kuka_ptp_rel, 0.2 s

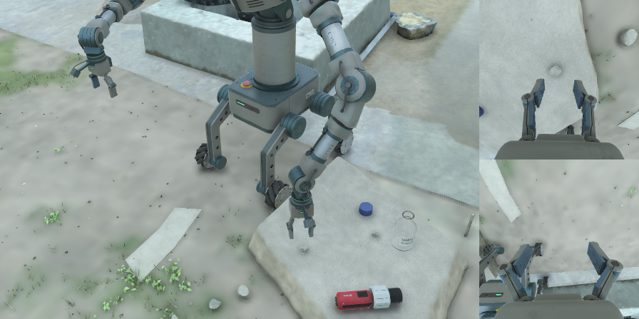R joints 59 57 -42 102 61 -89 31, 528 -368 456, 0 0 -100, 0 -100 0, 96. L joints 56 53 -84 69 55 -35 82, 411 448 172, 6 7 -100, 74 -67 0, 52. Torso joints 41. Base. Camera 1340 1121 1421, -55 -55 -63, -68 73 -5

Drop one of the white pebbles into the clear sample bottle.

L: PTP_REL {A1 -0.39, A2 -1.01, A3 0.18, A4 -2.69, A5 0.98, A6 0.97, A7 -0.99}
